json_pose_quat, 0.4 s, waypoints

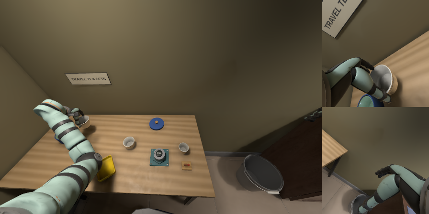R 424 -374 339, 0 0 -100, 100 0 0, 81, tips 13 -10 103, 18 89 104, 3 90 105. L 482 587 126, -1 0 -100, -88 -47 1, 49, tips 13 4 105, 13 -79 106, 5 -38 53. Base. Camera 170 18 602, 72 17 -68, 20 -98 -4
{"right": {"position": [0.424, -0.374, 0.339], "rotation": [0.001, -0.707, -0.708, 0.002], "gripper": 0.081, "thumb": [0.013, -0.010, 0.103], "index": [0.018, 0.089, 0.104], "middle": [0.003, 0.090, 0.105]}, "left": {"position": [0.482, 0.587, 0.126], "rotation": [0.003, 0.857, -0.516, -0.002], "gripper": 0.049, "thumb": [0.013, 0.004, 0.105], "index": [0.013, -0.079, 0.106], "middle": [0.005, -0.038, 0.053]}, "base": [0.000, 0.000, 0.000]}

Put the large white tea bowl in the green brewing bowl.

{"right": {"position": [0.424, -0.373, 0.339]}, "left": {"position": [0.431, 0.714, 0.126], "rotation": [0.001, 0.912, -0.410, -0.007], "gripper": 0.034, "thumb": [0.013, -0.013, 0.107], "index": [0.014, -0.064, 0.107]}}
